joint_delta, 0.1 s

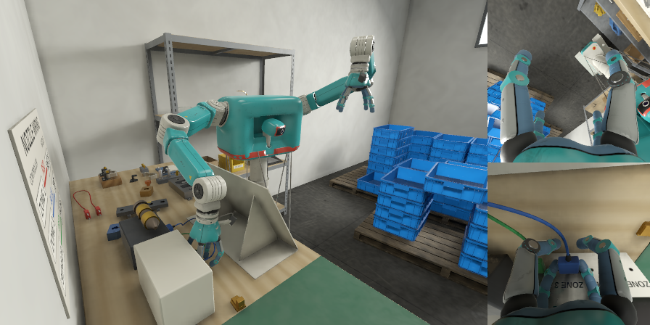R joints 66 65 -87 64 89 -66 53, 523 -519 46, 3 -15 -99, 79 -60 12, 39, tips 0 -25 123, 25 0 123, 0 27 123, -28 0 124. L joints 108 44 -67 78 -70 108 -28, 467 129 433, 0 0 -100, 0 -100 0, 126, tips 0 73 123, 73 0 123, 0 -73 123, -73 0 123. Torso joints 533. Base. Camera 1056 -682 510, -83 46 -30, 49 87 -1

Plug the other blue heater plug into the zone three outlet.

R500501500502499501502484t500486500i514500500m500477486r524500486 L500501500501500500500500
